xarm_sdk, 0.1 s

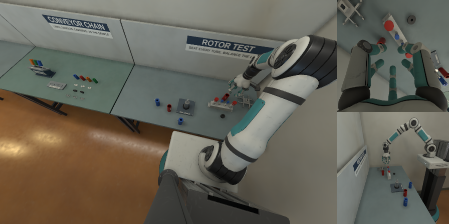R 600 -154 1039, -1 0 -100, 0 100 0, 51, tips 0 -37 146, 30 -10 146, 19 26 146, -19 26 146, -30 -10 146. Base. Camera 2 201 1724, 41 10 -90, 24 -97 0
arm.set_servo_cartesian([599.8, -153.6, 1039.4, 179.8, -0.3, -180.0])
arm.set_gripper_position(273)
arm.move_thumb(0.0, -36.7, 146.3)
arm.move_index(30.2, -9.9, 145.7)
arm.move_middle(18.7, 25.6, 145.7)
arm.move_ring(-18.9, 25.7, 145.8)
arm.move_little(-30.2, -9.8, 145.7)
base.move(0.0, 0.0, 0.0)

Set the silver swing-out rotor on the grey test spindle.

arm.set_servo_cartesian([617.6, -199.8, 1021.5, 179.7, 0.1, -179.5])
arm.set_gripper_position(142)
arm.move_thumb(0.0, -22.7, 141.3)
arm.move_index(14.2, -4.9, 138.7)
arm.move_middle(8.7, 11.5, 138.7)
arm.move_ring(-8.9, 11.7, 138.8)
arm.move_little(-14.2, -4.9, 138.7)
base.move(0.0, -0.1, 0.0)
